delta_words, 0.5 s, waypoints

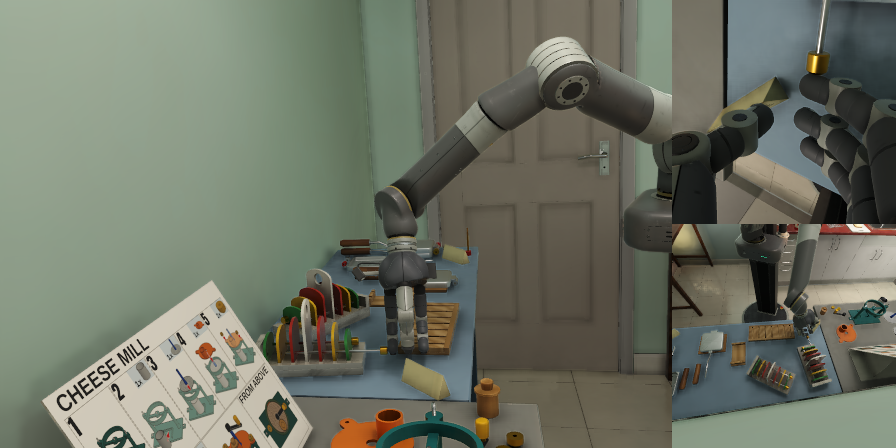R 100 492 1195, -4 91 -42, 8 42 90, 17, tips 0 -21 176, 30 21 179, 0 19 178, -30 27 178. Base. Camera 1395, -2 20 98, 100 8 0

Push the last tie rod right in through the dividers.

R left 49 up 1 away 6 tipaway 0 close 1t500500500i500500499m500500500r500500500 B500500500
